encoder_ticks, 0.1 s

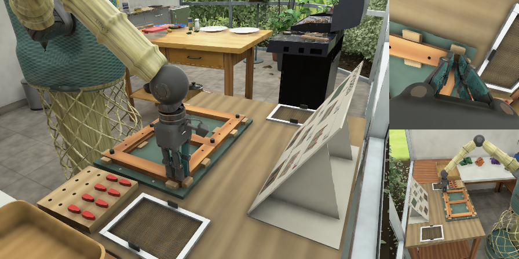R joints 126 32 11 87 -41 -46 12, 805 -448 50, -1 0 -100, -2 -100 0, 14. Torso joints 680. Base. Camera 1161 -937 493, -46 75 -48, 87 49 -5
3485,2416,2175,3041,1581,1530,2190,14,680,0,0,2048

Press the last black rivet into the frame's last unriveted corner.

3485,2416,2174,3042,1580,1533,2191,26,680,0,0,2048
